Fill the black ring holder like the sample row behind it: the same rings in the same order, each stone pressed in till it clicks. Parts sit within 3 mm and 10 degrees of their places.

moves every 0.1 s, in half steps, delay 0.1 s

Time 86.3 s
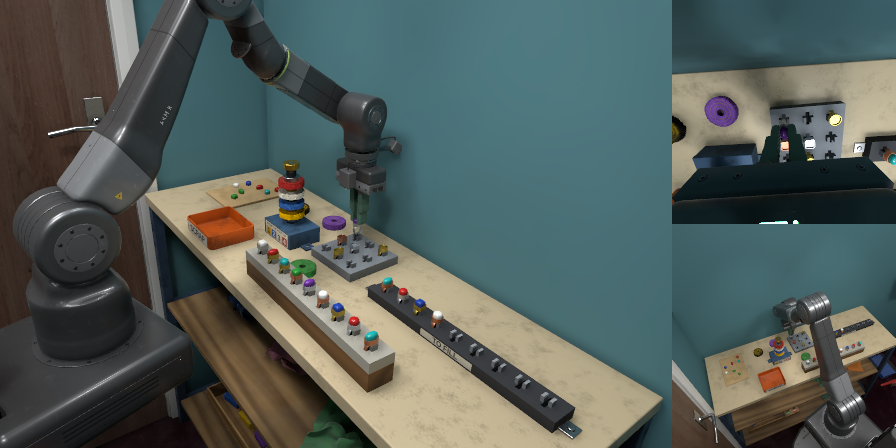C526 R513618499500600500560500420011e449502462

R524456440
R534466414
R540480402
R543490394
R543496394
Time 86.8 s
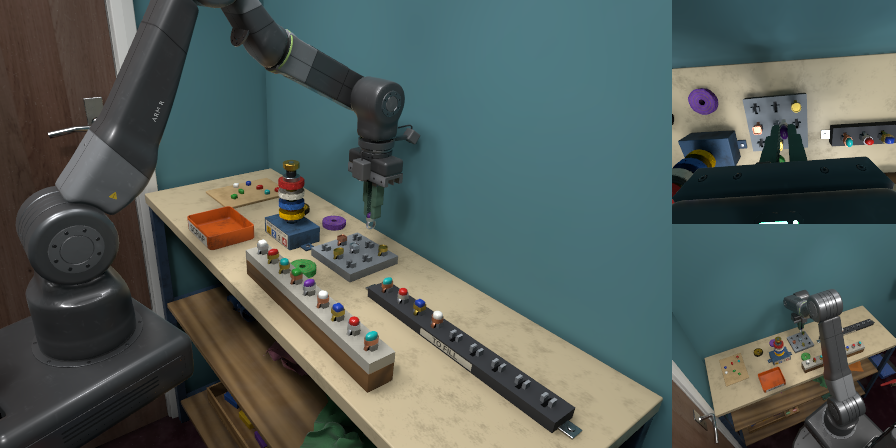C526 R523609477500600501560500420011e451498450

R543498394
R543500394498502499500
R541500393
R541502393
R543502394
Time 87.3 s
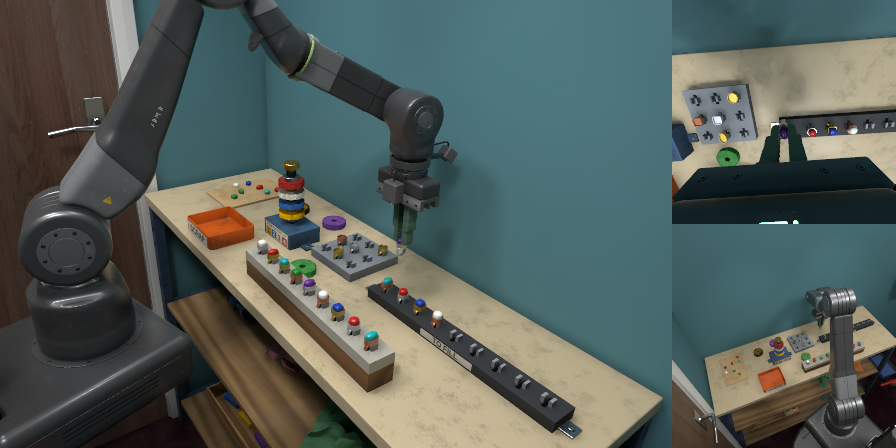C526 R535610449500600500559500420011e458499438

R543502394500502500500
R542506396
R540512397
R536520409
R529526423
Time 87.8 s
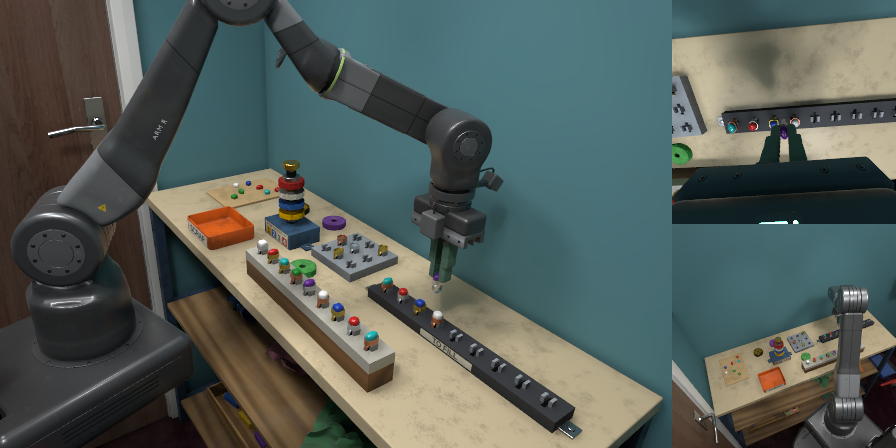C526 R545612423500600501559501419011e468505427

R519528449
R508524475498502499500
R501516492
R498508499
R498502499
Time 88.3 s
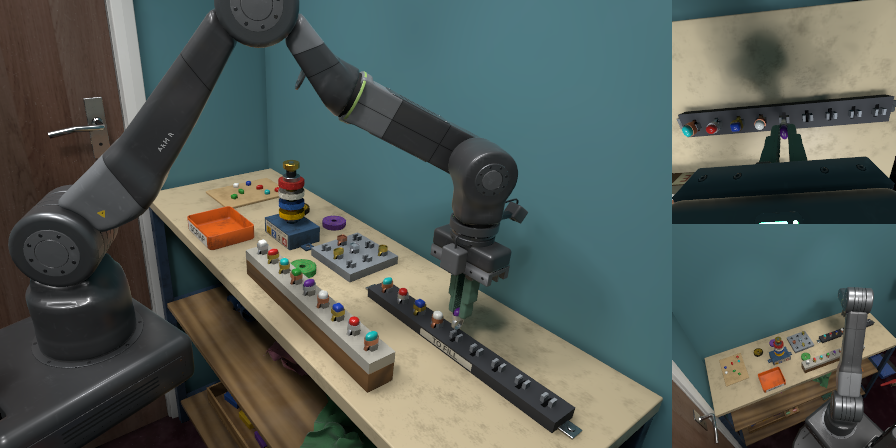C526 R549619414500600500558500419011e473508424

hold
hold
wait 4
R497500501
R497504501
R497508501
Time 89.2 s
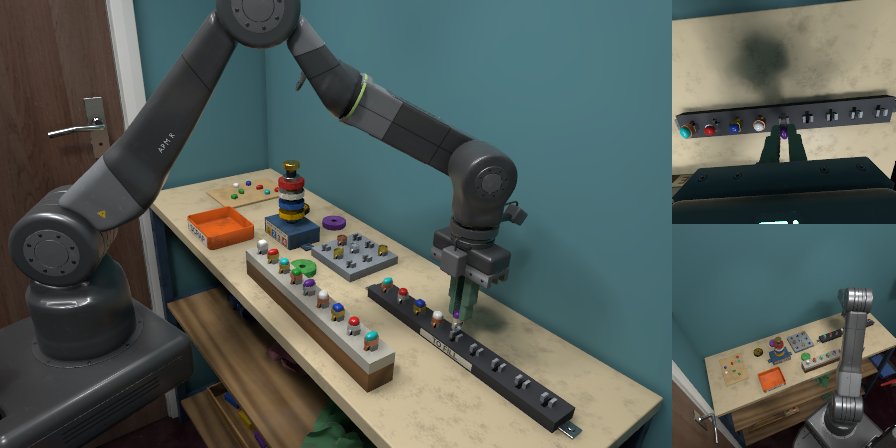C526 R549620414500600500558500419011e473509424

R496510499
R496514499
R498518499
R498518499
R497516501
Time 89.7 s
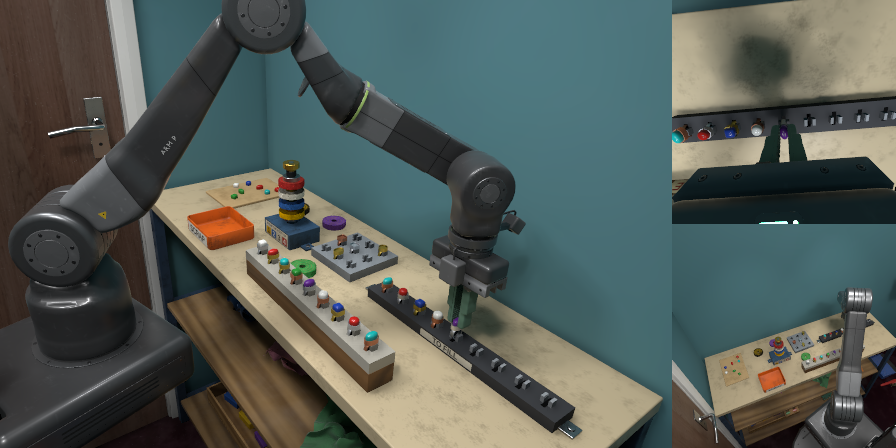C526 R549624414500600500558500419011e475510424

R496510501
R496504499501500498510
R498500499
hold
hold
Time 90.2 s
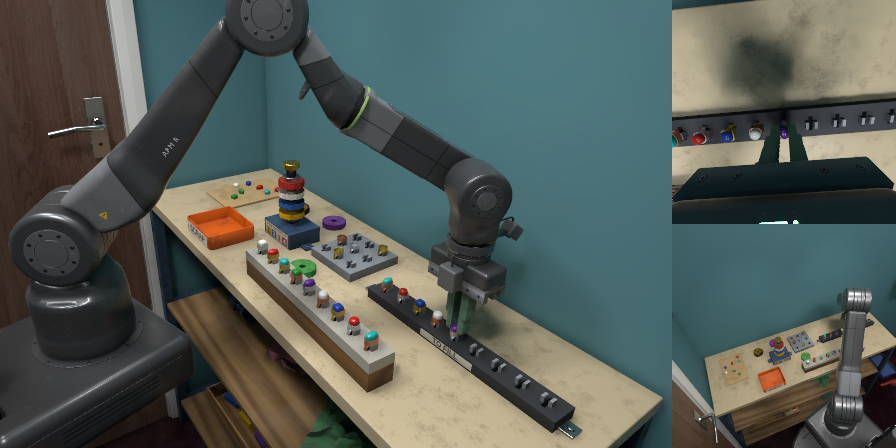C526 R549626414500600500558500419021e476511424

hold
hold
R496482501
R492466504
R470458522500500500503
R444462543
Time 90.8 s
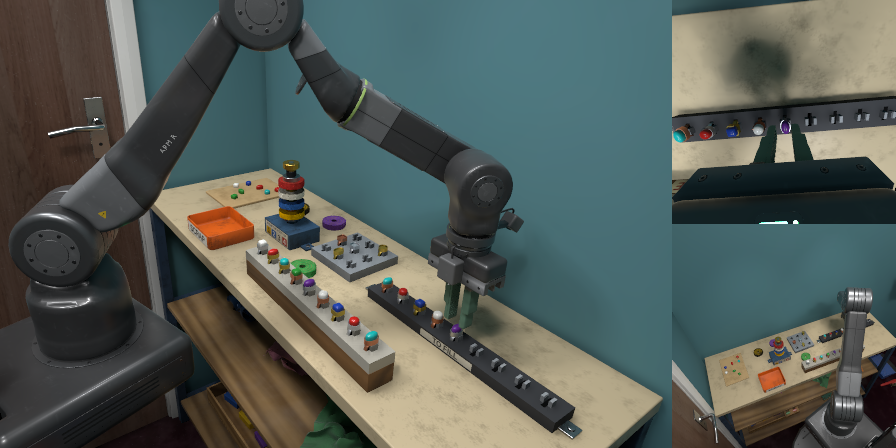C526 R547620416500600500558500419021e472507425

R425466558
R414474565500498500500
R409482567
R408486569
R408486569500498500500
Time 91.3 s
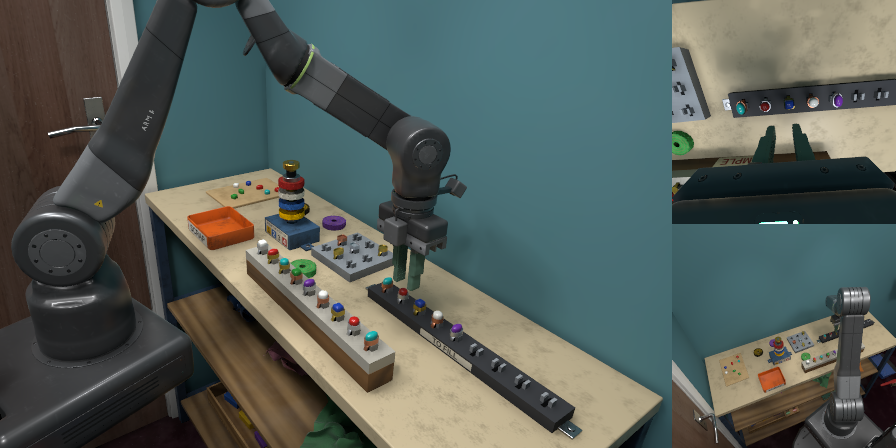C526 R525614433501600500559499419024e454495431

R410486570502496501500
R408488569501494503500
R408488569499494502500
R408488571500494500500
R410488572502494501500
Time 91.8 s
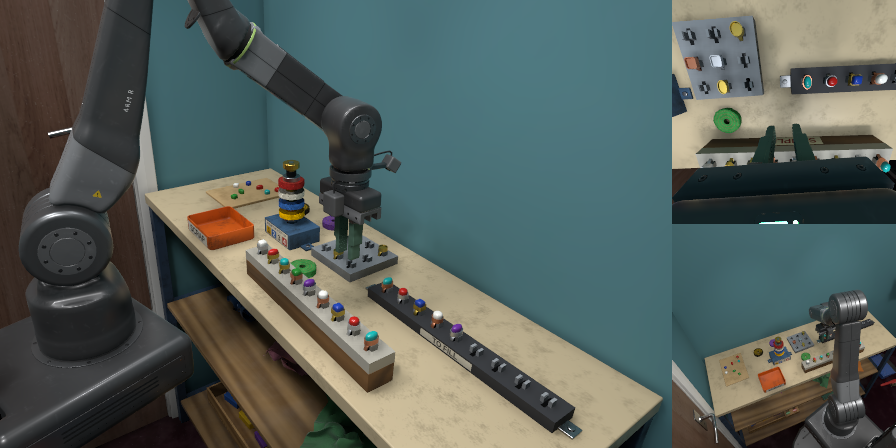C526 R501611452501600499562499422024e436488436

R410488570502492501500
R410488570500492500500
R410488570500490500500
R411490572501490503500
R417492576501490503500
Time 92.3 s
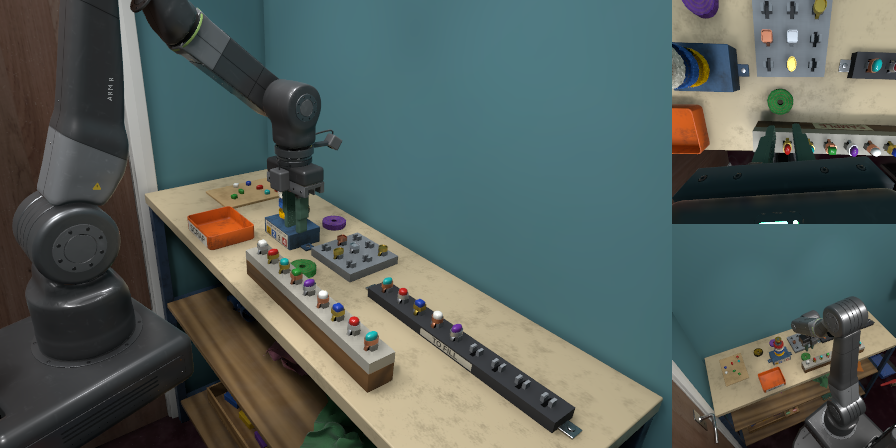C526 R477608471501600499568499427024e420484437

R419494581502490501500
R424498585502490501500
R429502590501488503500
R438506595499488502500
R443508599500490500500
